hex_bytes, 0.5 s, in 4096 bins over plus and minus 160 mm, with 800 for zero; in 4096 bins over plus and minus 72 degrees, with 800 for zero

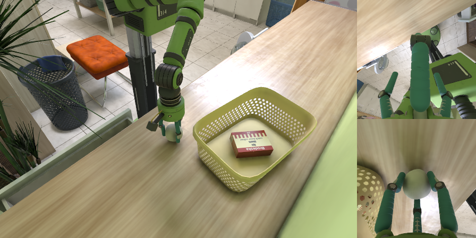R -6 587 480, 6 100 -7, -100 7 7, 54. L 184 190 886, 0 100 0, -67 0 -74, 102. Camera 1533, 1 73 68, 100 -2 0

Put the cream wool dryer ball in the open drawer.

97BD8B71581F80EB867F38007FF800800800800000
